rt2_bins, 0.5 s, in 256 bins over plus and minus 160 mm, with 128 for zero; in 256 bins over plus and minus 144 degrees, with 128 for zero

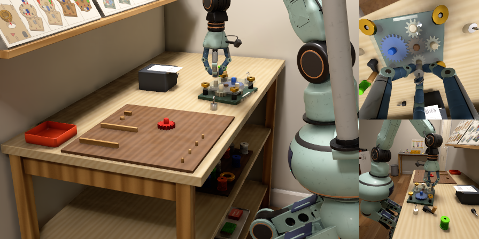R 347 -250 86, 0 0 -100, 76 65 0, 17, tips 0 -16 145, 13 8 145, -14 9 146. Base. Camera -100 1387 554, 32 -88 -36, -94 -33 -1

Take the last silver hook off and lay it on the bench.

0 156 91 132 128 128 128 216 128 128 128 128 128 128 128 128 128 128 128 128
